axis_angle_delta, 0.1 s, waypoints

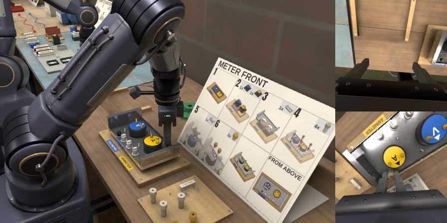R 412 -124 80, 0 0 -100, 51 86 0, 17. L 335 237 151, 1 0 -100, 1 -100 0, 110. Base. Camera 15 -777 595, 45 74 -49, 85 -52 0

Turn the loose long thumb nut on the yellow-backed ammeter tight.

right position: 0.0 0.0 0.0; rotation: 0.00 -0.02 -1.00 29.0; gripper: 0.0
left position: 0.0 0.0 0.0; rotation: -0.23 0.79 -0.57 0.8
base: 0.0 0.0 0.0
